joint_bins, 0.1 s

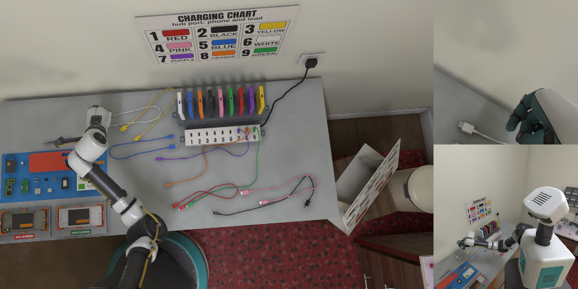R joints 19 27 87 6 -69 44, 548 -444 948, 15 8 -98, 75 -66 6, 12, tips 17 28 106, 17 66 107, 6 43 74, -10 40 66, -21 39 60. Torso joints 430. Base. Camera 48 -548 2091, 12 -11 -99, -72 -70 -1

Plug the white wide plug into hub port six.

131 129 111 142 148 129 32 128 128 128 128 128 128 128 128 128 128 128 128 128 128 128 128 128 128 128
